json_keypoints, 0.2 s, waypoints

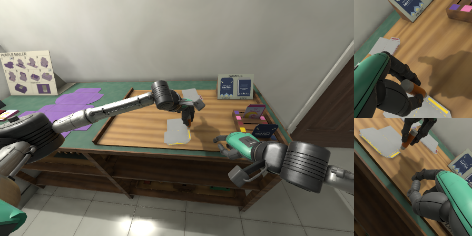R 450 -37 813, 13 10 -99, 83 54 16, 0, tips 33 78 95, 29 110 121, 6 40 64, -10 37 59, -22 37 55. L 571 125 827, 3 -7 -100, -98 17 -5, 12, tips 16 -32 124, 21 -59 127, 4 -58 126, -16 -137 106, -20 -37 55. Base. Head 18 29. Camera 190 28 1204, 69 27 -67, 30 -95 -7
{"right": {"points": [434.9, -49.4, 931.5, 441.8, -42.3, 811.5, 458.3, -31.5, 814.8], "thumb": [33.1, 78.2, 94.7], "index": [29.3, 110.2, 121.3], "middle": [5.5, 40.1, 63.7], "ring": [-9.7, 37.4, 58.9], "little": [-21.8, 37.2, 54.6]}, "left": {"points": [566.4, 134.0, 946.5, 554.9, 127.9, 826.1, 586.2, 122.4, 827.6], "thumb": [15.5, -31.5, 123.9], "index": [21.1, -59.1, 126.9], "middle": [4.0, -57.6, 125.7], "ring": [-16.4, -136.6, 106.3], "little": [-20.4, -37.3, 54.7]}, "base": [0.0, 0.0, 0.000], "head": [0.315, 0.511]}

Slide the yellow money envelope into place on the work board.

{"right": {"points": [435.3, -49.1, 931.3, 442.2, -42.0, 811.3, 458.7, -31.2, 814.5], "thumb": [33.1, 79.5, 94.1], "middle": [5.5, 39.7, 64.2], "ring": [-9.7, 37.5, 58.9], "little": [-21.7, 37.2, 54.5]}, "left": {"points": [564.6, 133.3, 941.5, 560.0, 125.4, 821.4, 579.9, 124.9, 822.3], "thumb": [16.5, -42.9, 120.7], "index": [20.6, -50.7, 123.9], "middle": [4.1, -52.9, 123.3], "ring": [-16.3, -136.5, 106.3], "little": [-20.2, -36.7, 55.3]}, "base": [0.0, 0.3, 0.000], "head": [0.305, 0.512]}
